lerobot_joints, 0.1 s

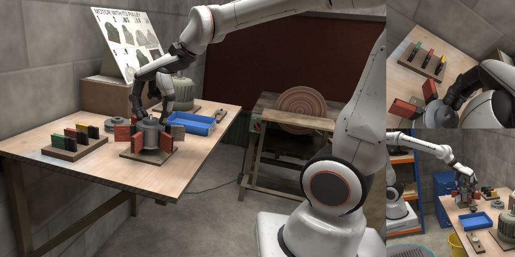R joints 30 -14 121 -1 41 -26, 503 -209 918, 1 0 -100, 93 -37 1, 50, tips 21 31 176, 33 102 178, 9 102 178, -14 57 94, -30 55 85. Torso joints 323. Base. Camera 298 549 1185, 10 -93 -35, -99 -14 8
{"j1.pos": 30.4, "j2.pos": -13.6, "j3.pos": 121.5, "j4.pos": -0.8, "j5.pos": 41.2, "j6.pos": -25.5, "grip.pos": 37, "thumb_x.pos": 21.3, "thumb_y.pos": 30.6, "thumb_z.pos": 176.3, "index_x.pos": 33.4, "index_y.pos": 101.9, "index_z.pos": 178.4, "middle_x.pos": 9.0, "middle_y.pos": 101.7, "middle_z.pos": 177.7, "ring_x.pos": -14.0, "ring_y.pos": 56.8, "ring_z.pos": 93.9, "little_x.pos": -30.1, "little_y.pos": 55.3, "little_z.pos": 84.8, "t1.pos": 323.3, "forward.pos": 0.0, "left.pos": 0.0, "turn_left.pos": 0.0}

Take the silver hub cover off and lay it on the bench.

{"j1.pos": 30.5, "j2.pos": -13.7, "j3.pos": 121.6, "j4.pos": -0.7, "j5.pos": 41.2, "j6.pos": -25.7, "grip.pos": 31, "thumb_x.pos": 21.3, "thumb_y.pos": 34.6, "thumb_z.pos": 176.3, "index_x.pos": 33.4, "index_y.pos": 95.9, "index_z.pos": 177.4, "middle_x.pos": 9.1, "middle_y.pos": 96.7, "middle_z.pos": 177.7, "ring_x.pos": -13.8, "ring_y.pos": 56.5, "ring_z.pos": 93.0, "little_x.pos": -29.5, "little_y.pos": 55.4, "little_z.pos": 84.4, "t1.pos": 323.3, "forward.pos": -0.2, "left.pos": -0.1, "turn_left.pos": 0.0}
